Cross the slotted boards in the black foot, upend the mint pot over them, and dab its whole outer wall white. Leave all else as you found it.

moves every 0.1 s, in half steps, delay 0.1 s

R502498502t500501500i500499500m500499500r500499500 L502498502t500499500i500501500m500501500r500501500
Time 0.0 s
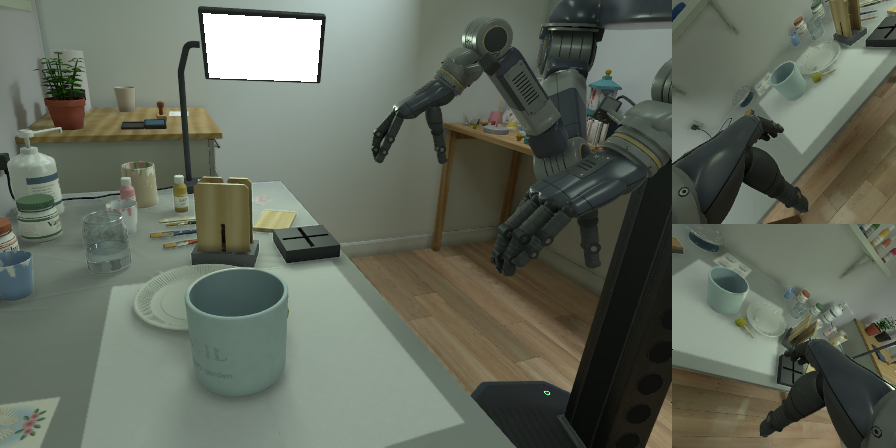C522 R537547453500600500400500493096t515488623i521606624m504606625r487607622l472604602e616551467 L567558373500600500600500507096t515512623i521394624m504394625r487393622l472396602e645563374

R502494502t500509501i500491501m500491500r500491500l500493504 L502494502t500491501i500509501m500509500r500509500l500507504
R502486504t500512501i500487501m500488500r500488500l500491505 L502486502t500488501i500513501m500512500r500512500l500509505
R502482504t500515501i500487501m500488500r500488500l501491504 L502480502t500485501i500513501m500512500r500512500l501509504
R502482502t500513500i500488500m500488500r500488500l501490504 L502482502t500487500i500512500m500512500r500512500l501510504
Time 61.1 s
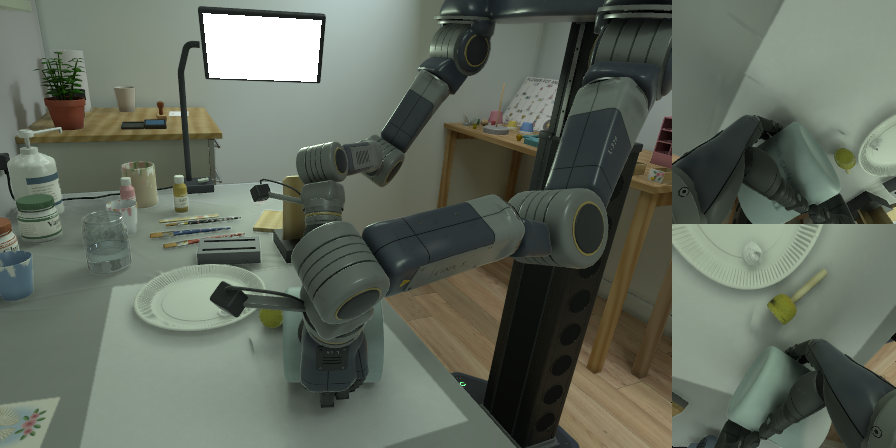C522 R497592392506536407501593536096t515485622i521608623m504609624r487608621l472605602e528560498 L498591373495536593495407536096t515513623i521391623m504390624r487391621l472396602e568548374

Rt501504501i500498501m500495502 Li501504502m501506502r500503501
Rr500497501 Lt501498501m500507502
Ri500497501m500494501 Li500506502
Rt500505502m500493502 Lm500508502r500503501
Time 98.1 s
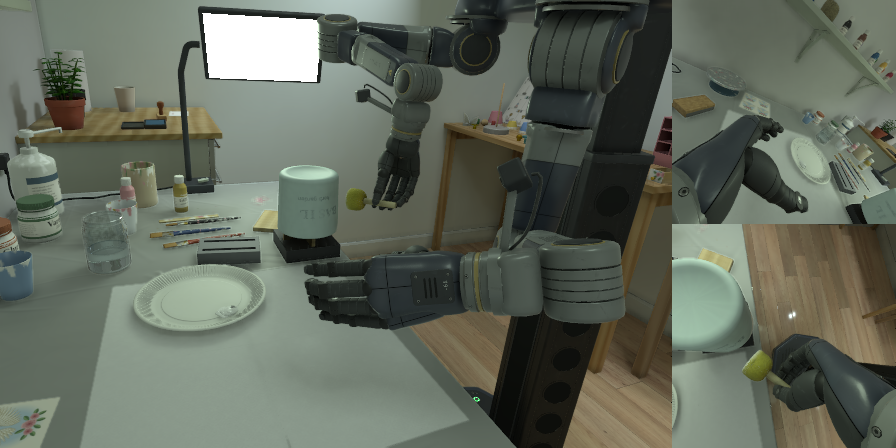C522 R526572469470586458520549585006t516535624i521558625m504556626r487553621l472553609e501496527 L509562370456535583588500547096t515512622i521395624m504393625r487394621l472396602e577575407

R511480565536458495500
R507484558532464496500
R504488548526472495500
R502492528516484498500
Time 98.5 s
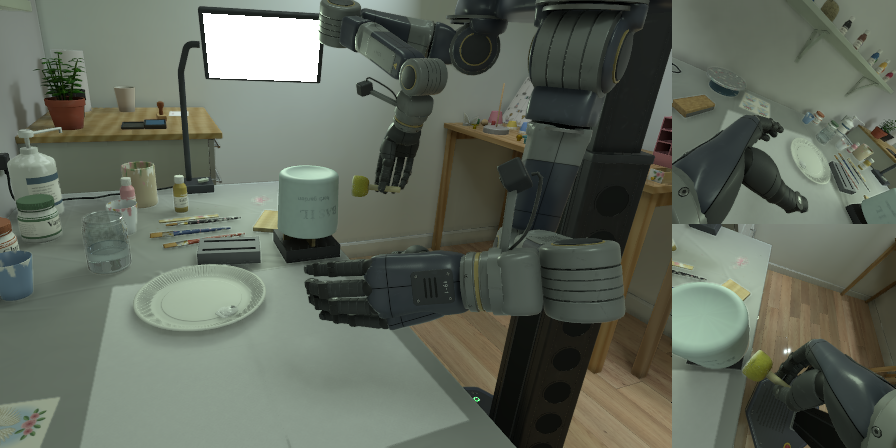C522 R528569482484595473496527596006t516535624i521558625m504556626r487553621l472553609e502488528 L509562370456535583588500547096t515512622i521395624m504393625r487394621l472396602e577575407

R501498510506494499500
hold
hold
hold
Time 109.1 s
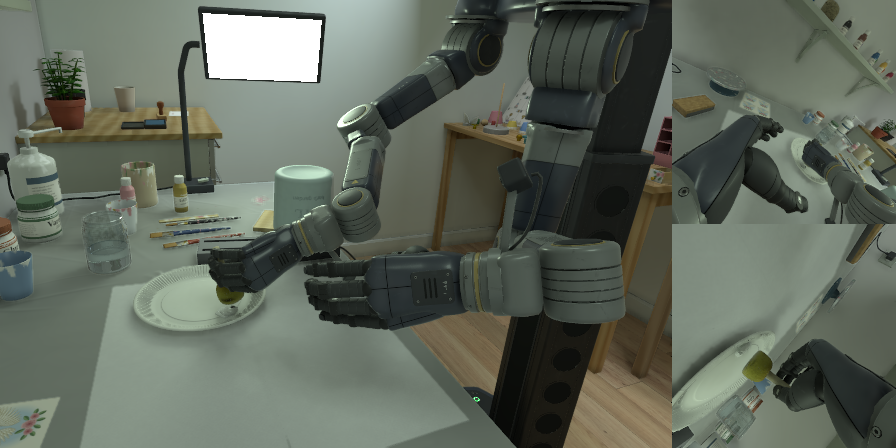C522 R457591416416527547461530413006t515536624i520558625m504556625r487554621l472553609e519544488 L509562370456535583588500547096t515512622i521395624m504393625r487394621l472396602e577575407

R496532502
R502520502
hold
hold
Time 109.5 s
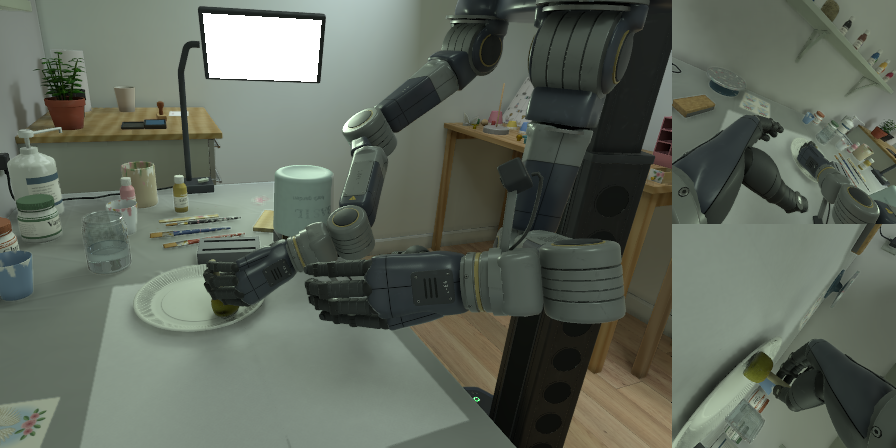C522 R456596416416527548459527413006t515535624i520558625m504556625r487554621l472553609e521545486 L509562370456535583588500547096t515512622i521395624m504393625r487394621l472396602e577575407

hold
hold
hold
hold
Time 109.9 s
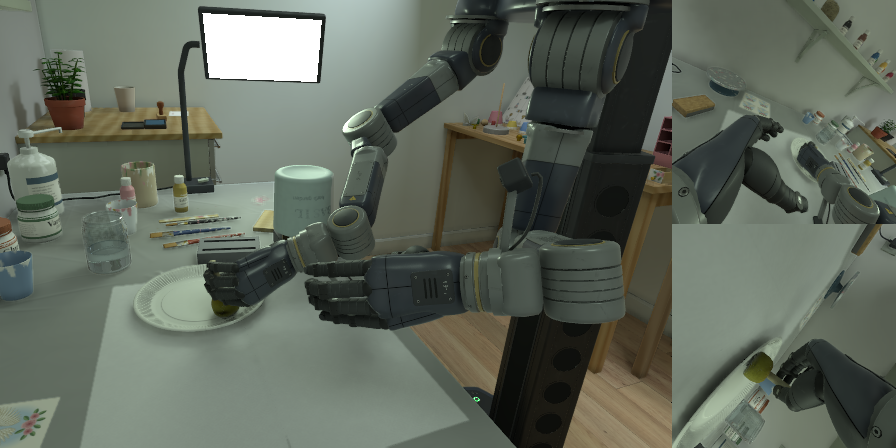C522 R456596416416527547459528413006t515535624i520558625m504556625r487554621l472553609e521545486 L509562370456535583588500547096t515512622i521395624m504393625r487394621l472396602e577575407

hold
hold
hold
hold
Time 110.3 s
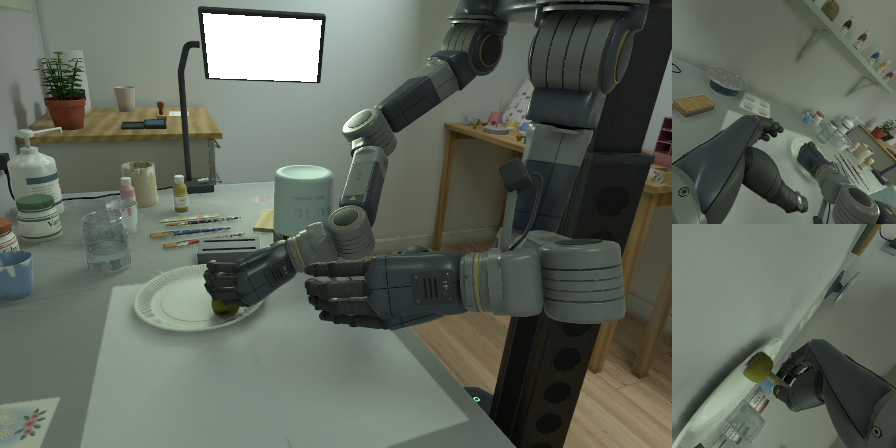C522 R456596416416527547459528413006t515535624i520558625m504556625r487554621l472553609e521545486 L509562370456535583588500547096t515512622i521395624m504393625r487394621l472396602e577575407

hold
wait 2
R500480502
R504462503502498500500
R519460508512486496500
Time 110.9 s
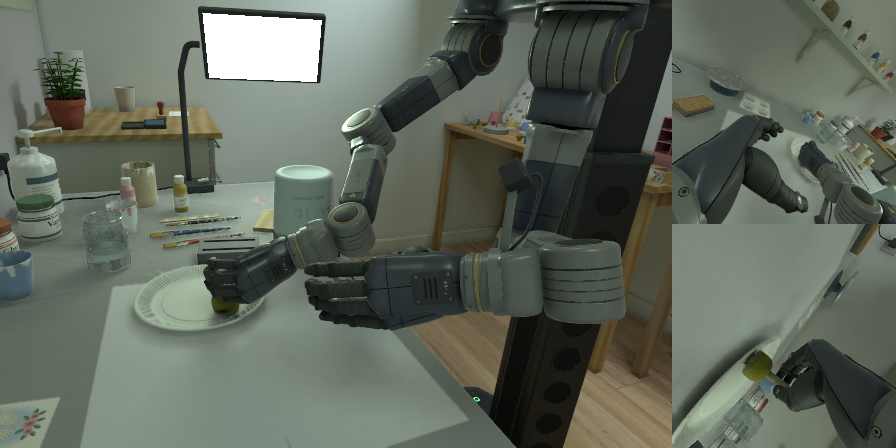C522 R456592416416527547460528413006t515536624i520558625m504556625r487554621l472553609e519544487 L509562370456535583588500547096t515512622i521395624m504393625r487394621l472396602e577575407

R536466513524474495500
R551476522533466494500e477494557
R560486526539460491500e477490557
R562488528541458489500e479486557
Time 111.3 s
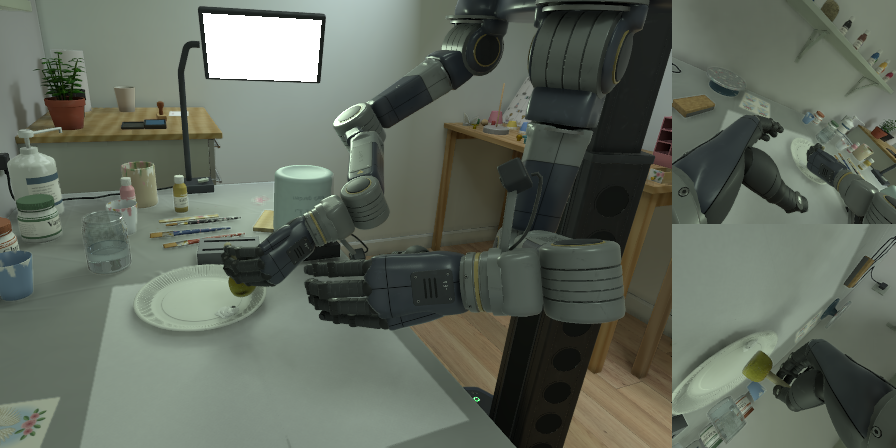C522 R466587419408523531484550415006t515536624i520558625m504556625r487554621l472553609e515543500 L509562370456535583588500547096t515512622i521395624m504393625r487394621l472396602e577575407

R562488530541458489500t500519493i500488496r500499500e478482551
R563488532541458489500e478474547
R563488534541456489500e477466541
R561484536541456489500
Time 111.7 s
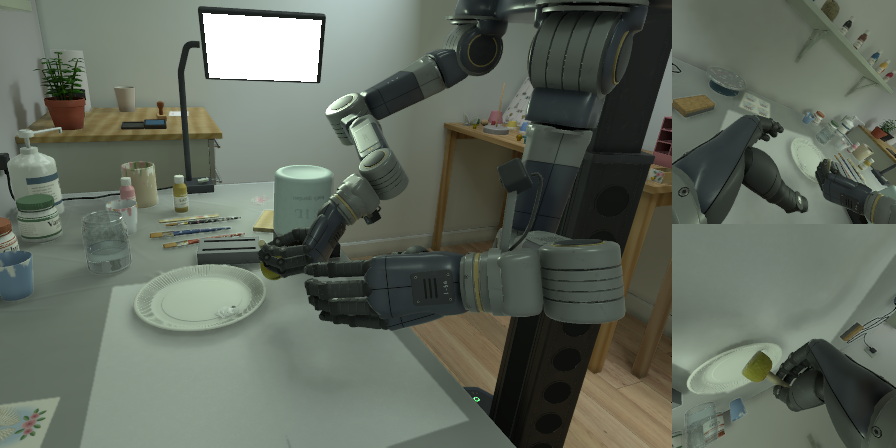C522 R478585424404524510511571430006t515536624i521558626m504556625r487555622l472553609e511540508 L509562370456535583588500547096t515512622i521395624m504393625r487394621l472396602e577575407

R559484539541456489500
R558484541541456489500
R556484541539458487500
R554482543539458487500
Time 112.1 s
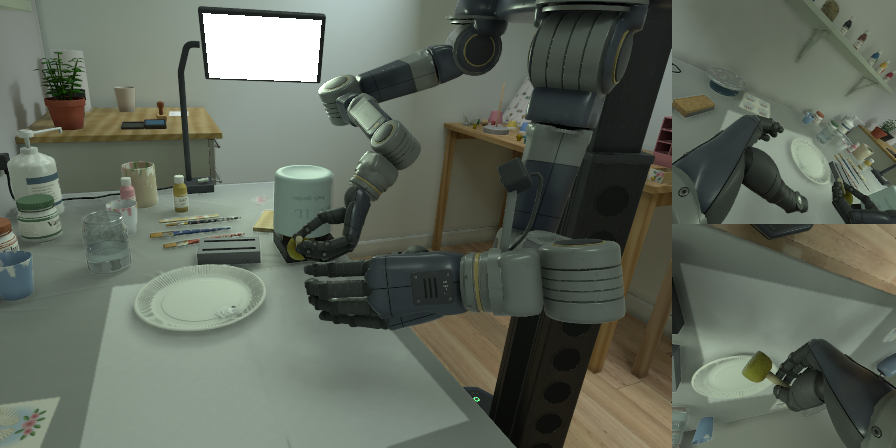C522 R492582432408535483539586467006t515536624i521558626m504556625r487555622l472553609e505528518 L509562370456535583588500547096t515512622i521395624m504393625r487394621l472396602e577575407

R552480546541456489500r500497499
R551480548539456489500
R549478550539456487500
R547476552539456487500
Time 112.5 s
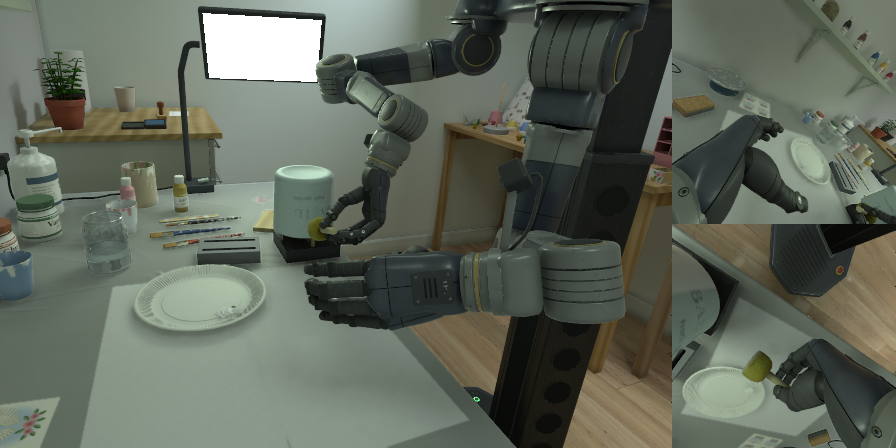C522 R503579441418548468550587502006t515536624i521558626m504556625r487554622l472553609e503519521 L509562370456534583588500547096t515512622i521395624m504393625r487394621l472396602e577575407

R541476553539456487500
R537476556539454487500
R536474558537454489500
R534472560537454489500
